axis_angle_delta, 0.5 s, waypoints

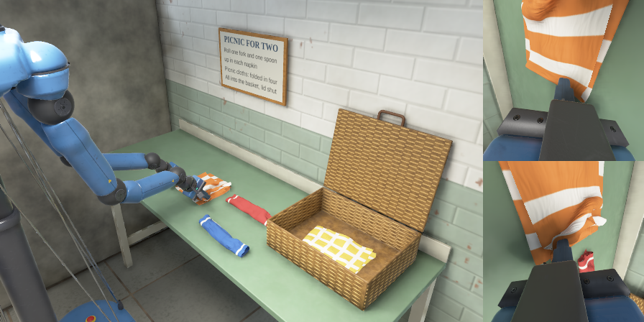R 638 -117 840, 65 3 -76, 76 3 65, 0. L 637 56 840, 65 -4 -76, -76 4 -65, 0. Base. Camera -203 -1284 1772, 59 65 -47, 73 -68 -3

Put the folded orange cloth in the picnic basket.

right position: -5.1 0.1 -0.1; rotation: -0.18 0.98 0.06 0.2; gripper: 0.3
left position: -5.0 0.0 -0.1; rotation: 0.36 0.93 0.04 0.2; gripper: 0.2
base: 0.0 0.0 0.0
